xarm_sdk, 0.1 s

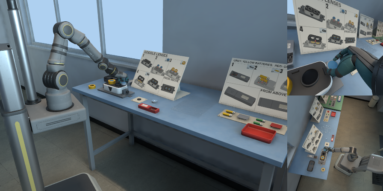R 514 116 95, 28 41 -87, 83 -55 1, 19, tips 12 18 104, 13 61 105, 5 38 53. Base. Camera -140 -1248 586, 48 80 -37, 85 -52 -2
arm.set_servo_cartesian([514.3, 115.7, 95.3, 179.6, -29.6, 56.6])
arm.set_gripper_position(196)
arm.move_thumb(12.5, 17.8, 104.3)
arm.move_index(13.1, 60.6, 105.2)
arm.move_middle(5.2, 37.5, 53.3)
base.move(0.0, 0.0, 0.0)

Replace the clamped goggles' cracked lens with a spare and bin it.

arm.set_servo_cartesian([500.8, 164.3, 104.0, 180.1, -29.7, 64.8])
arm.set_gripper_position(36)
arm.move_thumb(13.7, 33.6, 100.5)
arm.move_index(14.9, 44.8, 101.2)
arm.move_middle(5.2, 37.5, 53.2)
base.move(0.3, 0.0, 0.0)
